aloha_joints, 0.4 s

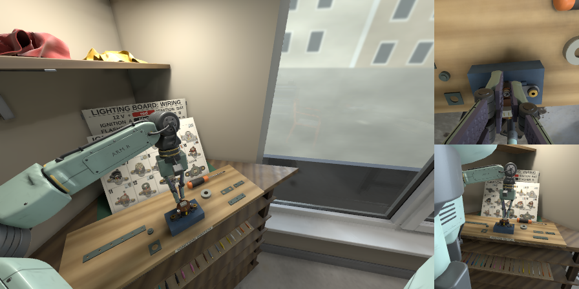R joints -44 107 72 107 -122 -105 -71, 612 -103 103, -17 0 -98, 1 -100 0, 8. Torso joints 586. Base. Camera 236 -44 484, 77 -43 -47, -48 -87 0
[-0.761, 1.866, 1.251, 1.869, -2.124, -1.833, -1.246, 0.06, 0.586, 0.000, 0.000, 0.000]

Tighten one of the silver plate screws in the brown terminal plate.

[-0.730, 1.893, 1.272, 1.861, -2.118, -1.850, -0.977, 0.00, 0.585, 0.000, 0.000, 0.000]
